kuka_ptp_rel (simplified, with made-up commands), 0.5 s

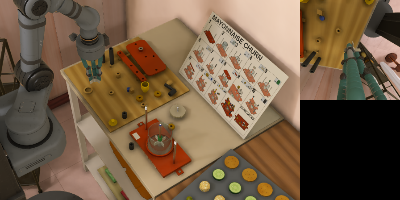R joints -53 49 4 137 -11 45 21, 384 148 942, 1 1 -100, -47 -88 -1, 20. Torso joints 734. Base. Camera -110 -977 2265, 35 53 -77, 83 -55 0

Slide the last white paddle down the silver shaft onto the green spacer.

PTP_REL {A1 16.48, A2 2.96, A3 -4.12, A4 -4.97, A5 -3.36, A6 11.18, A7 -17.28}
GRIP(15.1)
